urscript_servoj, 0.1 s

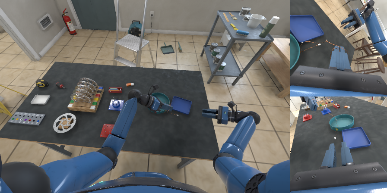R joints 43 20 72 66 -111 83, 502 -348 916, 33 86 -38, 93 -36 0, 18. L joints -19 15 90 59 -82 149, 497 -128 966, -2 -89 -45, -80 -26 54, 2. Torso joints 695. Base. Camera 103 2 1611, 59 2 -81, 4 -100 0
servoj([0.7492, 0.3420, 1.2599, 1.1598, -1.9320, 1.4456]) # right
rq_move(207) # right
servoj([-0.3305, 0.2650, 1.5759, 1.0302, -1.4318, 2.6033]) # left
rq_move(249) # left
set_torso([0.695])
set_base([0.000, 0.000, 0.0000])

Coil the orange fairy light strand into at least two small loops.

servoj([0.7714, 0.3047, 1.2620, 1.2262, -1.9342, 1.4406]) # right
servoj([-0.3910, 0.3130, 1.5470, 0.9754, -1.3724, 2.6535]) # left
rq_move(254) # left
set_base([0.000, 0.000, 0.0001])
